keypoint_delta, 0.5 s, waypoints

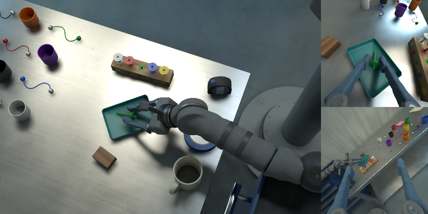R -55 963 938, -58 35 -74, -63 37 68, 124. L -173 1214 442, -75 62 26, 33 0 95, 23. Camera 2090, -6 93 36, 100 7 0

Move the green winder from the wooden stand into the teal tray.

R500500500 L500500500507501518494501480
